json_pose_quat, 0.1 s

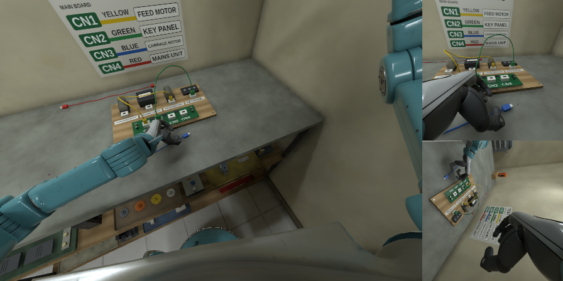R 658 -218 1172, 71 0 -71, 0 100 0, 16, tips 17 25 107, 17 68 108, 7 44 74. L 505 67 837, 27 -60 -75, -91 -41 0, 16, tips 17 -25 107, 17 -69 108, 7 -44 74. Base. Camera 181 -11 1251, 56 -8 -83, -15 -99 0
{"right": {"position": [0.658, -0.218, 1.172], "rotation": [0.382, 0.001, 0.924, 0.000], "gripper": 0.016, "thumb": [0.017, 0.025, 0.107], "index": [0.017, 0.068, 0.108], "middle": [0.007, 0.044, 0.074]}, "left": {"position": [0.505, 0.067, 0.837], "rotation": [0.189, 0.786, -0.510, 0.295], "gripper": 0.016, "thumb": [0.017, -0.025, 0.107], "index": [0.017, -0.069, 0.108], "middle": [0.007, -0.044, 0.074]}, "base": [0.000, 0.000, 0.000]}

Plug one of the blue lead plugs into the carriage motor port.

{"right": {"index": [0.017, 0.069, 0.108], "middle": [0.007, 0.044, 0.073]}, "left": {"position": [0.508, 0.060, 0.833], "rotation": [0.188, 0.788, -0.506, 0.296], "gripper": 0.015, "thumb": [0.017, -0.025, 0.106]}}
